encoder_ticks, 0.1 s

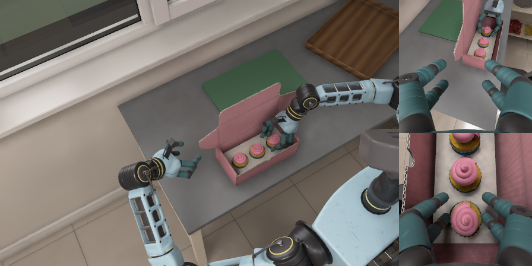R joints 65 51 -77 111 -91 60 -121, 448 -68 830, 6 54 -84, 99 -10 0, 48, tips 19 -32 131, 19 32 131, -19 33 131, -19 -32 131. L joints 43 59 -16 96 -68 91 -140, 493 256 1021, 16 -76 -63, -98 -21 0, 55, tips 19 36 131, 19 -36 131, -19 -36 131, -19 36 131. Torso joints 616. Base. Camera 4 474 2031, 45 -25 -86, -58 -82 -6
2790,2628,1170,3306,1016,2726,672,48,19,-32,131,19,32,131,-19,33,131,-19,-32,131,2535,2724,1862,3135,1270,3078,453,55,19,36,131,19,-36,131,-19,-36,131,-19,36,131,616,0,0,2048

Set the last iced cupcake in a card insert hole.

2789,2628,1169,3305,1016,2726,672,72,19,-44,131,19,44,131,-19,42,131,-19,-42,131,2535,2724,1862,3135,1270,3078,454,55,19,35,131,19,-36,131,-19,-36,131,-19,36,131,616,0,0,2048
